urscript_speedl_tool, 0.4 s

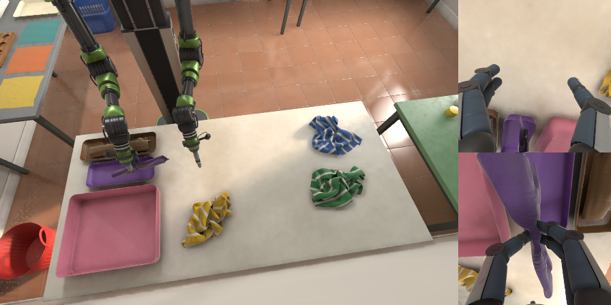R -452 924 392, -7 100 -2, -15 1 99, 0, tips 0 -5 143, 12 7 145, -12 7 145. L -174 951 465, 0 100 0, 29 0 -96, 110, tips 0 64 146, 12 -63 147, -12 -62 147. Base. Camera 1057, -1 90 44, 100 1 0

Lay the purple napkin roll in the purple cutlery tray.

speedl(in_tool([0.000, 0.000, 0.000, 0.00, 0.00, 0.00]), a=5) # right
rq_move(255) # right
set_thumb([0.000, 0.000, 0.000]) # right
set_index([0.000, 0.000, 0.000]) # right
set_middle([0.000, 0.000, 0.000]) # right
speedl(in_tool([0.000, 0.000, 0.000, 0.00, 0.00, 0.00]), a=5) # left
rq_move(32) # left
set_thumb([0.000, 0.000, 0.000]) # left
set_index([0.000, 0.000, 0.000]) # left
set_middle([0.000, 0.000, 0.000]) # left
set_base([0.000, -0.075, 0.002])
